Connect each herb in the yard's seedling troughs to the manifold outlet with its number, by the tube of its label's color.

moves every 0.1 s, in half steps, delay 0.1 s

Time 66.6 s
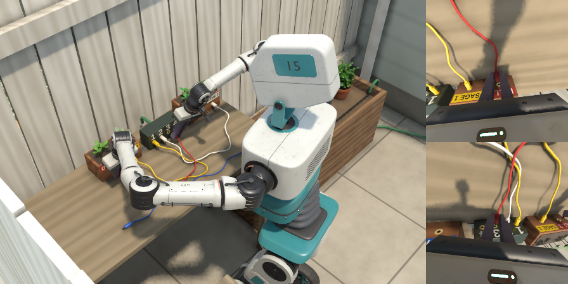C546 R451868618458591504432471433014e543790653 L399868566477595523428500430014e443790482

L500504500
hold
hold
R495500507 L493498505
R492500512 L485498509500500498500
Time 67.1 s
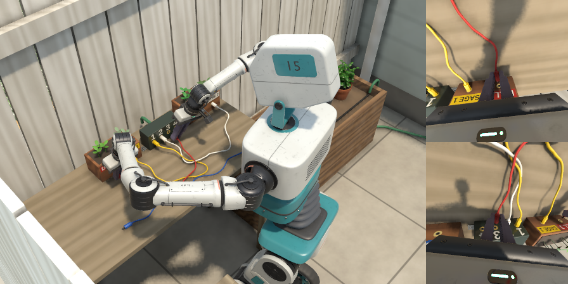C546 R451869618458590504432471433014e543790653 L399870566477595523429500430014e443791482

R490500510 L486498511
R490500510 L490500510
R492500510 L492500510
R490500510 L492500510
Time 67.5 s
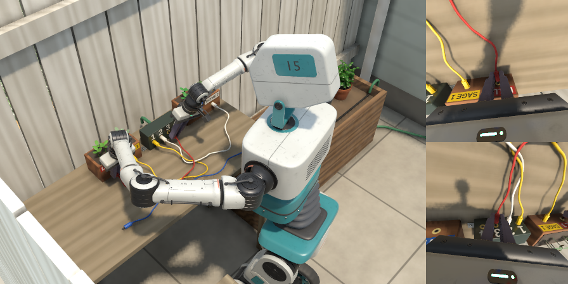C546 R450869620458591504432471433014e542791652 L397869568478595523428500430014e442792486

R488500512500500502500 L488500512502500502500
R485500517503502504500 L485498517503500504500
R485500517 L484498515
L486500513503498504500
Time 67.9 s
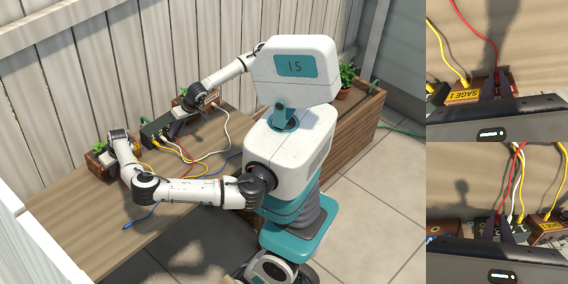C546 R448869621457590503432471433014e542792652 L396869570478595523428500430014e442792488

hold
hold
R481500521505502503500 L479498518505500505500
R473498529507502505500 L472498527507500507500
